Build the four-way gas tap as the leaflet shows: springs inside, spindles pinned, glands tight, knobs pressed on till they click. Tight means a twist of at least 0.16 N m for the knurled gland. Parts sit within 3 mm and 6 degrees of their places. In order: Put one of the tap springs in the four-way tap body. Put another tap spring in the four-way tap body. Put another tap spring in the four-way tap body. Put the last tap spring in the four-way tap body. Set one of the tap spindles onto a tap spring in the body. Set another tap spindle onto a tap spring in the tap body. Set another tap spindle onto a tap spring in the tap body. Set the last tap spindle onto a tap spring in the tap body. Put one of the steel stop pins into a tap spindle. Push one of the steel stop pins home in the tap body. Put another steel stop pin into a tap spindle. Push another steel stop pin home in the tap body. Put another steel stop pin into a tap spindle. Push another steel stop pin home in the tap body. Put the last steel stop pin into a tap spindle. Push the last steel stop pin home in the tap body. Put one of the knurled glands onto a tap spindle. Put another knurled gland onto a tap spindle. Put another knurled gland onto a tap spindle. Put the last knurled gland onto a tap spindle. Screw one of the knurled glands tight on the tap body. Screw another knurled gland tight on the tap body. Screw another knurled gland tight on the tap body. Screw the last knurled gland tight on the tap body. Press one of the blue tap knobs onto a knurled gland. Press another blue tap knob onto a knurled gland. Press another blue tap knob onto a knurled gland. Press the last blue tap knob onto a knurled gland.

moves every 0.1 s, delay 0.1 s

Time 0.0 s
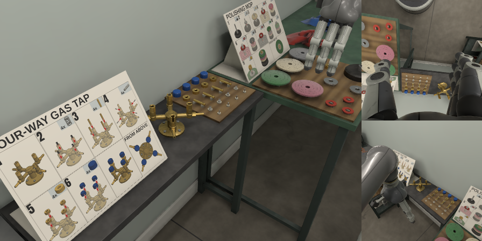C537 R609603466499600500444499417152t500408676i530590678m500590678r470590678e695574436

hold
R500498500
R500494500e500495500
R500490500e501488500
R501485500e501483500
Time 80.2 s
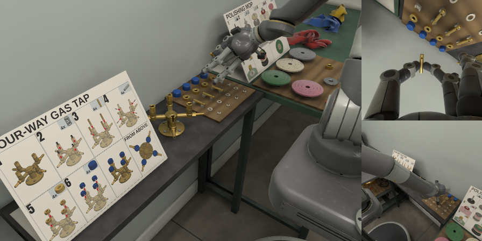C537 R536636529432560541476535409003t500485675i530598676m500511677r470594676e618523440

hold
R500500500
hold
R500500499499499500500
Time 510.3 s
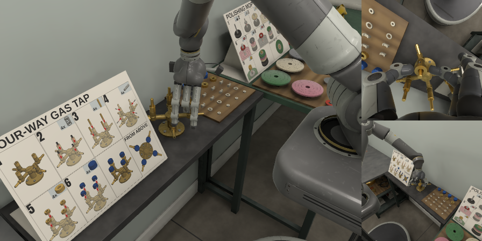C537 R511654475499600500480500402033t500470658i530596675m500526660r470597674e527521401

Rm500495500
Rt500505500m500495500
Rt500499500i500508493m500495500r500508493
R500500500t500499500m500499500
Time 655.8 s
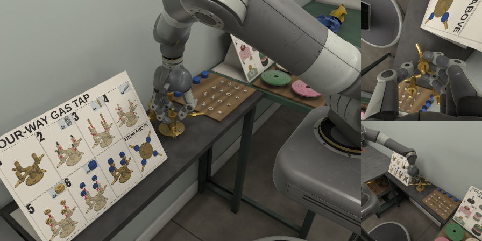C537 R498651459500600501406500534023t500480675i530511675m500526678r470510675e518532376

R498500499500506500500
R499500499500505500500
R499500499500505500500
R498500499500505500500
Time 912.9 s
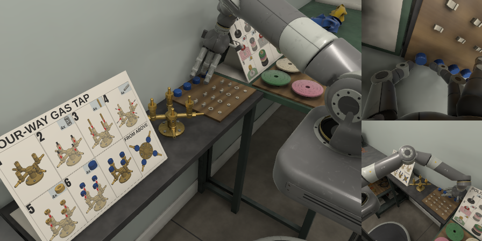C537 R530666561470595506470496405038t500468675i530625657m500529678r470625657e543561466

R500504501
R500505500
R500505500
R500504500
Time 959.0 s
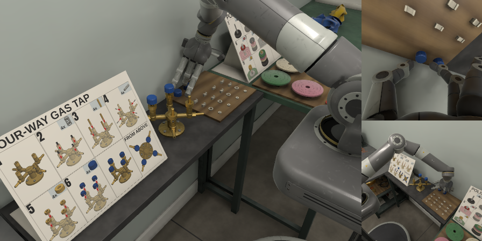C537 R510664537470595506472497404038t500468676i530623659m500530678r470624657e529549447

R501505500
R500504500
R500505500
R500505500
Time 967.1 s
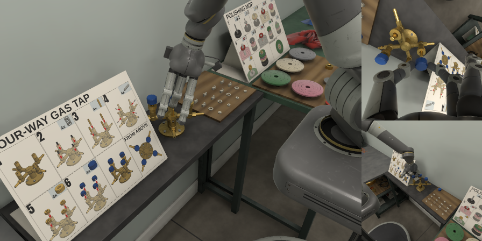C537 R498636458469595498498497400029t500472675i530609669m500524678r470600674e544506389

R500504500i500493504r500496502
R500504500i500496502r500497501
R500504501i500497501r500498501
R501503501i500497502
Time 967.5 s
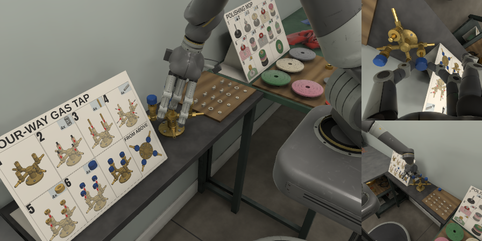C537 R497638458469595498498497400029t500472675i530603673m500524678r470595676e543507389

R501502500i500496502
R500502500i500496502
R500502500i500498500
R500502500i500498500
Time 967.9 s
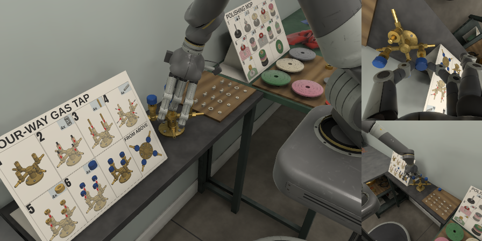C537 R498639459469595498498497400029t500472675i530598675m500524678r470595676e542507390

R500502500i500498501
R500502500
R500502500
R500502500
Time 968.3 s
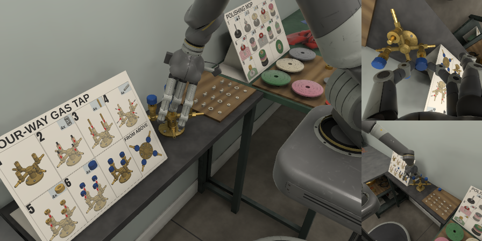C537 R497640459469595498498497400029t500472675i530596676m500524678r470595676e541508390

R500502500
R500502500
R500502500
R500502500
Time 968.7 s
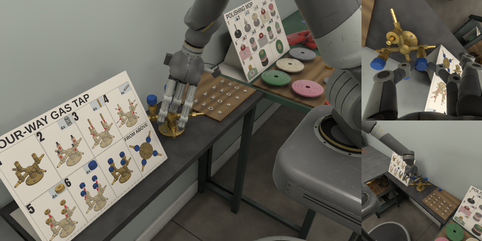C537 R497641459469595498498497400029t500472675i530596676m500524678r470595676e541508390

R500502500
R500502500
R500502500
R500502500
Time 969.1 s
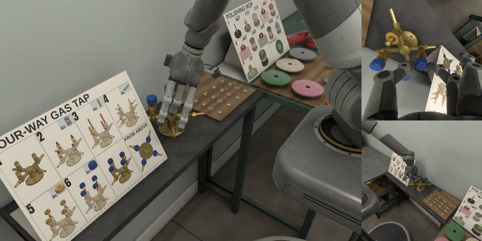C537 R497642459469595498498497400029t500472675i530596676m500524678r470595676e540509391

hold
R500501500
R500502500
R500502500
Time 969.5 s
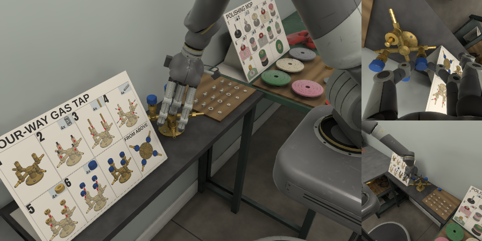C537 R497642459469595498498497400029t500472675i530596676m500524678r470595676e540509391

R500502500
R500500500t500509498i500499500m500486496
hold
hold
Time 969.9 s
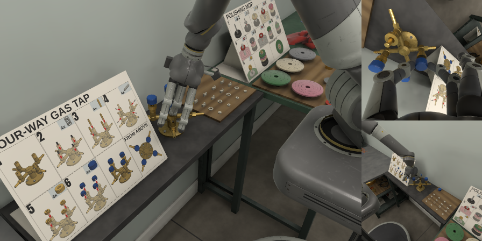C537 R498643459469595498498497400028t500472675i530595676m500524678r470595676e540509391

hold
hold
hold
Rt500511497m500483494
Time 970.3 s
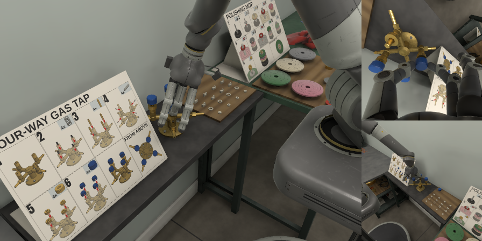C537 R498643459469595498498497400027t500473675i530595676m500523677r470595676e540509391

Rt500512496m500480493
Rt500514495m500478491
Rt500515494m500475490
Rt500516495m500474490
hold
Rt500517494m500472489
R499498500t500518494
Rm500472488
R499497500
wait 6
R499499500t500526489m500461480
R500500501t500521492m500468486
Rt500507498m500489497
Rt500499500m500501500
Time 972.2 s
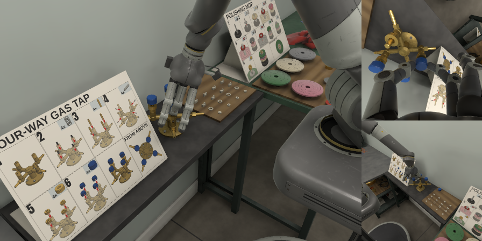C537 R498643459469595498498497400028t500473675i530595676m500524678r470595676e540509391

Rt500497500m500502500
Rt500496500m500503500
Rt500496500m500502500
Rm500502500
Rt500499500
Ri500509496m500502500r500508496
Ri500519490r500519490
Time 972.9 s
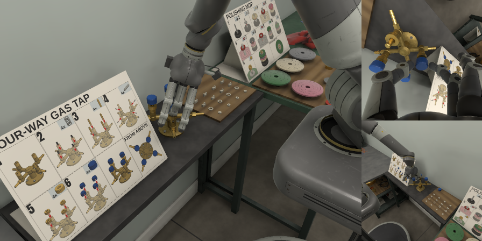C537 R498643459469595498498497400037t500468676i530596676m500528678r470596676e540509391

Ri500520489r500520488
Ri500515490m500501500r500517489
Ri500508494r500511491
R500499500i500505496r500509492
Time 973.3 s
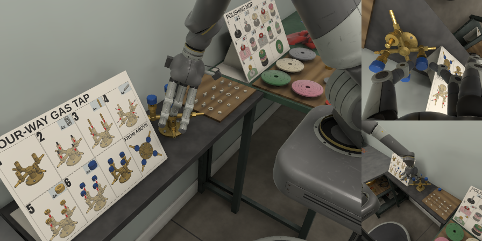C537 R498643459469595498498497400038t500468676i530615665m500530678r470618663e540509391

R500492500i500505496r500506495
R500483500i500505496
R501474502i500505495r500502498
R502471507500501500500i500505495
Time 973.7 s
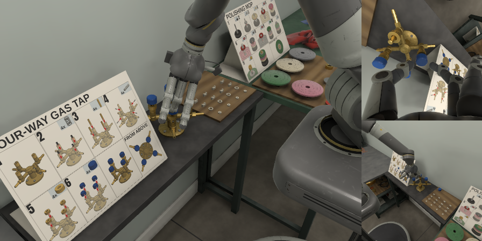C537 R498635459469595498498497400038t500468676i530621661m500530678r470625657e545506389

R503480518500502500500i500505496
R503491529500503500500i500503497r500505496
R504498536500504500500i500505496r500505496
R505500538500505500500i500502498
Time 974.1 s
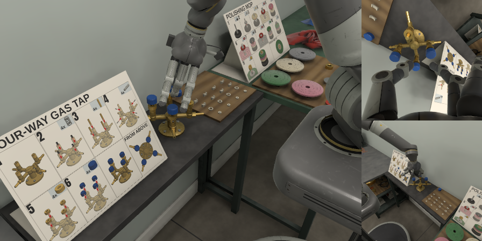C537 R499630471468595500493497400038t500468676i530623658m500530678r470622659e544506394

R506500538500505500500
R506500538500504500500
R506500539500504500500
R506500539500505500500
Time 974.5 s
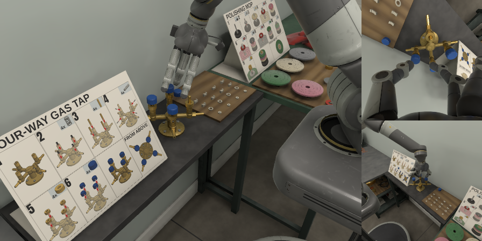C537 R502630488469595501486497401038t500468676i530625657m500530678r470625657e538512404

R506501539501505501500
R507501539501505501500
R507500538500505500500
R506501538500505500500
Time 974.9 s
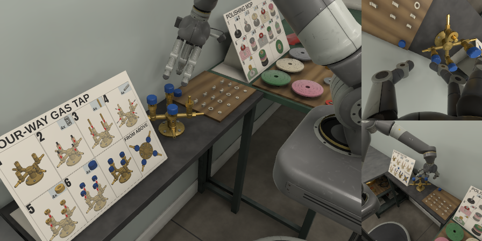C537 R505630505469595503479496402038t500468676i530625657m500530678r470625657e535518416

R505505536501504500500
R504510533501504500500
R502518528501504501500
R500526524501503501500e491523522
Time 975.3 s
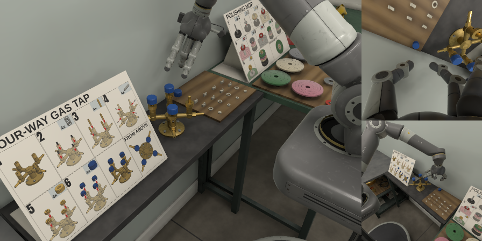C537 R507635520469595505473496404038t500468676i530625657m500530678r470625657e532526428

R499531522501502500500
R499533519501502500500
R498534513501502501500
R496534506
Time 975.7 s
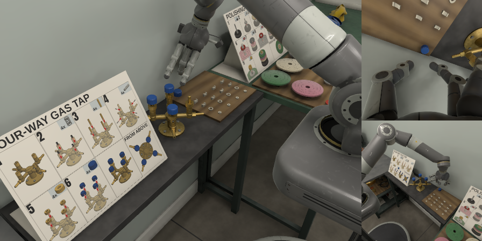C537 R506650529469595506470497405038t500468676i530625657m500530678r470625657e529537437

R493531500
R493526497
R495520496500501500500
R496514497
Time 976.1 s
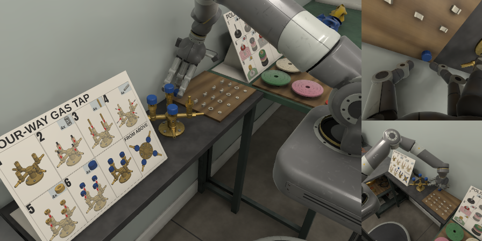C537 R504662528469595507469497405038t500468676i530625657m500530678r470625657e526544440

R498507499
R499502499
hold
hold
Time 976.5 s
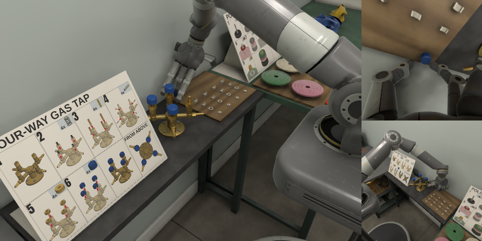C537 R503664528469595507469497405038t500468676i530625657m500530678r470625657e525545440

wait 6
R500501499
R499503498
R498504497
R498504496
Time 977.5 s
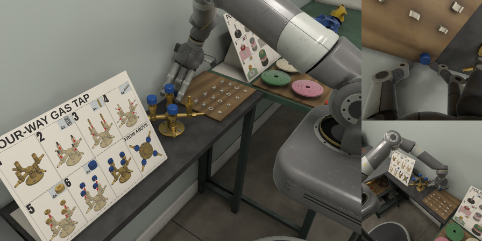C537 R502665527469595507469497405038t500468676i530625657m500530678r470625657e525545439

R498504497
R498504497
R498504498
R498505498
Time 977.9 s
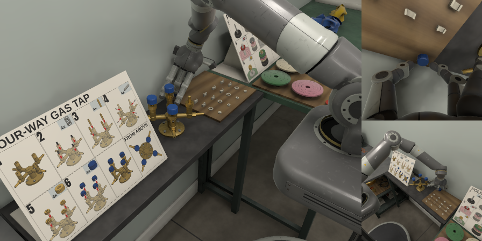C537 R502667526469595507469497405038t500468676i530625657m500530678r470625657e524546439

R499505498
R499505498
R500504499
R500504500
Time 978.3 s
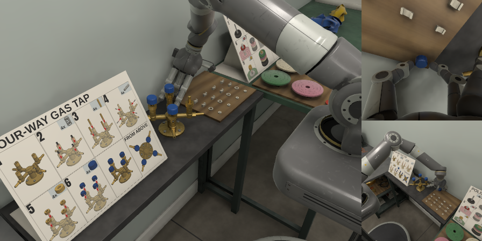C537 R501669525469595507469497405038t500468676i530625657m500530678r470625657e524547439

R500505500
R500505500
R500503500
R500500500
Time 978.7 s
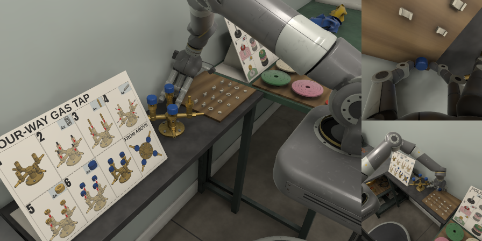C537 R501670525469595507469497405038t500468675i530625657m500530678r470625657e523548439

hold
hold
hold
Rt500500501
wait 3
R500501500t500504500m500496500
Rt500506500m500495500
Rm500495500
Rt500506500m500495500
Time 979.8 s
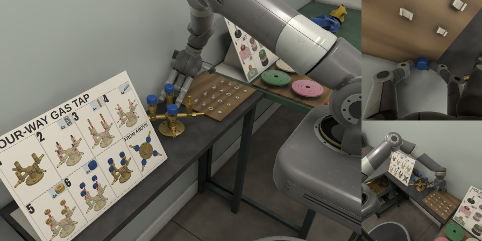C537 R501670525469595507469497405032t500471676i530625657m500527678r470625657e523548439

Rt500503499m500497499
Rt500505498i500497503m500492497r500498502
Rt500509497i500493506m500487496r500494505
Rt500510497m500487496r500492506
Rt500510497i500492506m500487496r500492506
